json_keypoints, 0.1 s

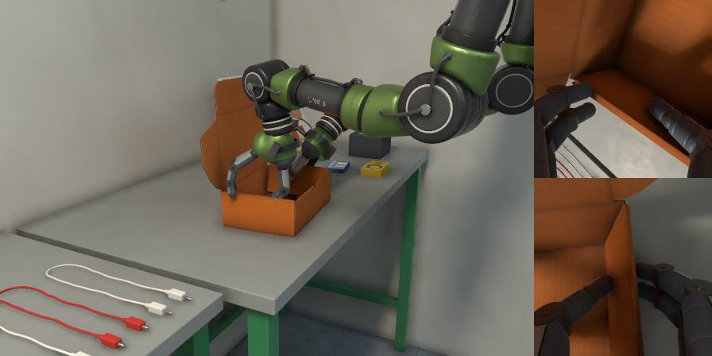R 559 -89 48, 56 5 -83, 9 -100 0, 18, tips 0 -17 145, 12 19 146, -12 18 146. L 539 138 73, 42 17 -89, -82 -35 -45, 55, tips 0 35 145, 12 -39 144, -12 -35 147. Base. Camera 39 954 387, 47 -84 -28, -87 -49 -1
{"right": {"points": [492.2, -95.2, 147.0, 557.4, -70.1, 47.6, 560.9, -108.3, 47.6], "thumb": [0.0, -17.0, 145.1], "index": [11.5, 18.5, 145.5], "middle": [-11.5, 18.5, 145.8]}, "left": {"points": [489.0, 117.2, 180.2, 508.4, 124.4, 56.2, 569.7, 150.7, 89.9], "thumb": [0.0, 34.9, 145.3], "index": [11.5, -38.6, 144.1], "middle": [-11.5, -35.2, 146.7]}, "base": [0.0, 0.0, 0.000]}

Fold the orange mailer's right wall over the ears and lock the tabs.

{"right": {"points": [493.5, -97.1, 146.0, 559.1, -80.2, 46.2, 561.1, -102.7, 46.3], "thumb": [0.0, 0.2, 138.1], "index": [11.5, 13.2, 143.5], "middle": [-11.5, 12.2, 143.7]}, "left": {"points": [492.9, 120.5, 161.4, 509.4, 129.3, 39.0, 561.3, 151.1, 62.8], "thumb": [0.0, 36.9, 145.3], "index": [11.5, -6.9, 140.2], "middle": [-11.5, -35.6, 146.8]}, "base": [0.0, -0.1, -0.001]}
